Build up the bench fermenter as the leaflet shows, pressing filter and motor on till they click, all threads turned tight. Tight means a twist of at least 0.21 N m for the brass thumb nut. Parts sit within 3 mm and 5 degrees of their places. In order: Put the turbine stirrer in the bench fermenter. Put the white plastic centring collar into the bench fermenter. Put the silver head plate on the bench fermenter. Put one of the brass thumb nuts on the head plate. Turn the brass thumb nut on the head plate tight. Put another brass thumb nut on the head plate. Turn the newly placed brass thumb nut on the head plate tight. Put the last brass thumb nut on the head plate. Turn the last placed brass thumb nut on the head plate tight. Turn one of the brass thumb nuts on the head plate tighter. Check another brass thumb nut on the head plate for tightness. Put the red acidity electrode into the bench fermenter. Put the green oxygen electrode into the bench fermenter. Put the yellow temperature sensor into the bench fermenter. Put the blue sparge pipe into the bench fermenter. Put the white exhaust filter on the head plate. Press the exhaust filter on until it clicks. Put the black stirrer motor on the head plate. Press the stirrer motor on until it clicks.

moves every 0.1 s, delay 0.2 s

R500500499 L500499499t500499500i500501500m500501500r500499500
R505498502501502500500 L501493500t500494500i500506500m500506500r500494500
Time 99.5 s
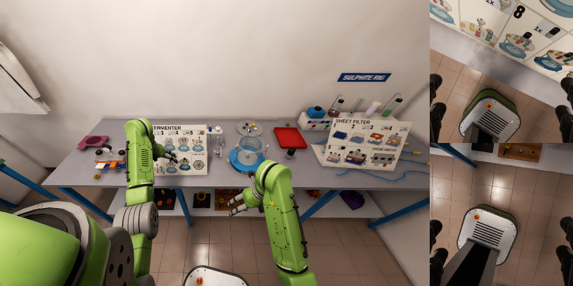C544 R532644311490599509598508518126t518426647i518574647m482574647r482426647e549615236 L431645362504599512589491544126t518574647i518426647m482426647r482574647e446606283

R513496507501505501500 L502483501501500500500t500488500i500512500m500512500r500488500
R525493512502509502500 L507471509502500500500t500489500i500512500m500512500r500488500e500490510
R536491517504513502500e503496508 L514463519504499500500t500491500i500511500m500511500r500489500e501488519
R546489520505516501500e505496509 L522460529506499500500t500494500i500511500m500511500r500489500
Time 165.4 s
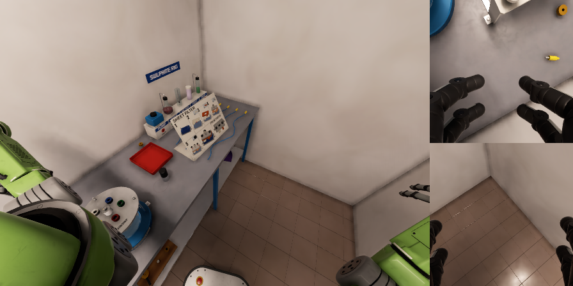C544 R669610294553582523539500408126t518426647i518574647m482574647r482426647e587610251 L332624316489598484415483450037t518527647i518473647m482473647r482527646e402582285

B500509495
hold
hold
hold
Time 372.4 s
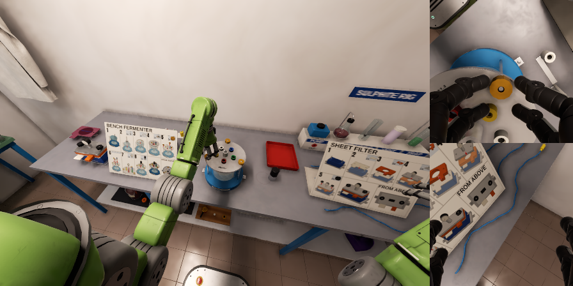C544 R669609294553582523539500408126t518426647i518574647m482574647r482426647e584606250 L488633369500600500431500573026t518521647i518479647m482479647r482521647e467600300

hold
hold
hold
hold
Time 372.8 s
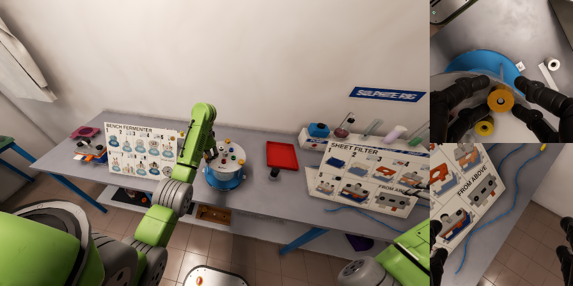C544 R669609293553582523539500408126t518426647i518574647m482574647r482426647e583606249 L488637368500600500430500571026t518521647i518479647m482479647r482521647e467602299

hold
L499500500
L499500501
hold
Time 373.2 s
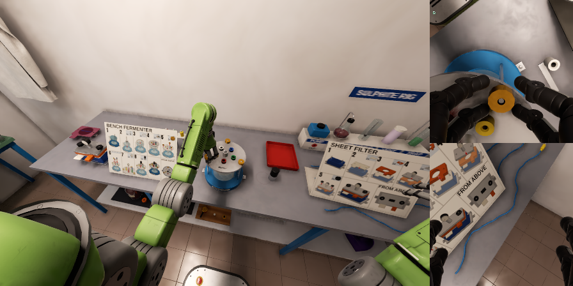C544 R669609294553582523539500408126t518426647i518574647m482574647r482426647e583606250 L488637369500600500430500571026t518521647i518479647m482479647r482521647e467602299

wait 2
Lt500495500i500505500m500505500r500494500
hold
Lt500495500i500506500m500505500r500494500
Lt500495500i500506500m500505500r500494500
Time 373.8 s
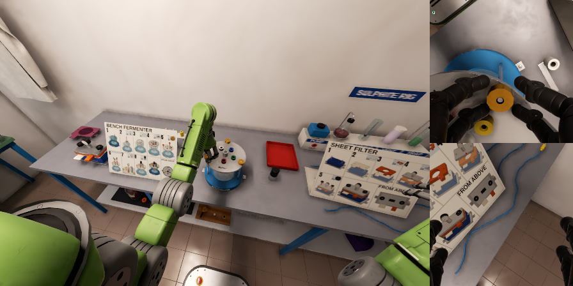C544 R669609293553582523539500408126t518426647i518574647m482574647r482426647e583606250 L488637369500600500430500571024t518520647i518480647m482479647r482520647e467602300

Lt500495500i500506500m500505500r500495500
Lt500495500m500505500
Lt500498499i500505498m500504499r500496498
L499500499t500492496i500514493m500512494r500487493
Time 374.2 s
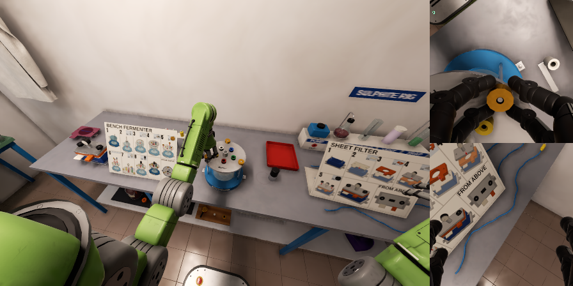C544 R669609293553582523539500408126t518426647i518574647m482574647r482426647e583606250 L488637369500600500430500571011t518513647i518486647m482486647r482512647e467602300

L499500499500512500500i500514493m500512494r500486493
L498499499500533500500m500510495r500488495
L498498499501548500500t500491495i500518491m500512494r500487494
L499498499501553500500t500488494i500520490m500518491r500481490
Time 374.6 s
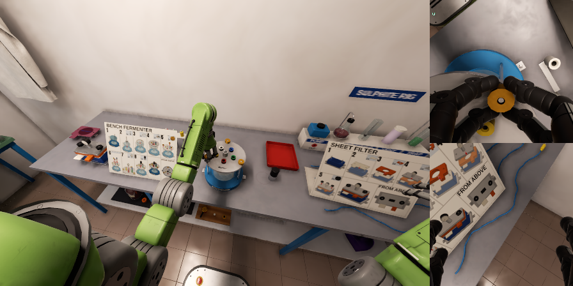C544 R669609294553582523539500408126t518426647i518574647m482574647r482426647e583606250 L489637369500600500435501576003t518509645i518490646m482492644r482506644e467602300

L498498499501542500500t500492496i500517492m500512494r500484492
L498497500500521500500i500519491m500510495r500482491
Li500520490e498482497
Lt498495498i500520491m500508496r500481491e498483496
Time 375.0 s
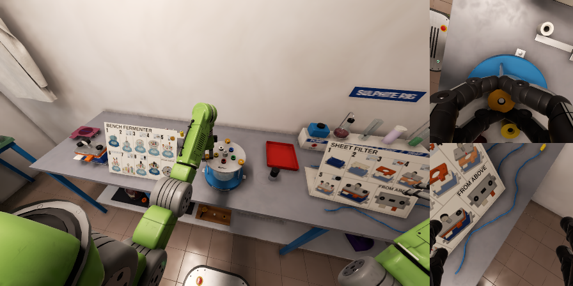C544 R668609293553582523539500408126t518426647i518574647m482574647r482426647e583606250 L488637369500600500499500600000t520502642i518491645m482500642r482508645e467598298

L498498500t498497499i500517493m500506497r500483493
Lt498498499i500515494m500505498r500485493
Lt498500500i500512495m500502499r500487495
L498499501501512500500t498502501i500508497m500498501r500492497
L498499501501533500500t498503501i500506498m500497501r500494497
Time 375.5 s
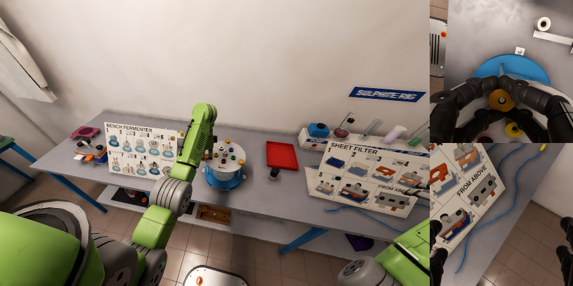C544 R668609294553582523539500408126t518426647i518574647m482574647r482426647e583606250 L488637369500600499501501600000t520503643i518491646m482498643r482509646e467598299

L498499500500548500500t498505502i500506498m500495502r500495498
L497499500500553500500i500505499r500496499
L497499499500542500500i500505499m500494503r500496499
Re500501501 L497499499501522500500t499501501i500507498m500497502r500495499e499490498
